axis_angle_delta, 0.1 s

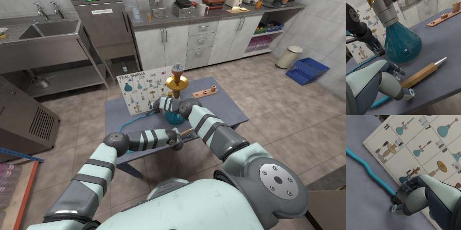R 670 -65 746, 0 7 -100, 100 7 0, 49, tips 13 8 104, 18 70 105, 3 69 105, -10 70 102. L 427 -177 744, 7 -40 -91, -99 -17 0, 28, tips 12 -11 104, 12 -67 106, 5 -37 62, -8 -34 55. Base. Head -19 55. Camera 124 -24 1459, 54 -19 -82, -33 -95 0

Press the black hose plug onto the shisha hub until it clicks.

right position: 0.0 -0.5 -0.8; gripper: 4.0; thumb: 0.0 0.8 -0.1; index: 0.0 -0.4 0.0; middle: 0.0 -0.3 -0.1; ring: 0.0 -0.2 0.0
left position: 0.0 -0.3 -0.7; gripper: 2.8; thumb: 0.0 0.0 0.0; index: 0.0 -0.1 0.0; middle: 0.0 0.0 -0.1; ring: 0.0 0.0 0.0
base: 0.0 0.0 0.0
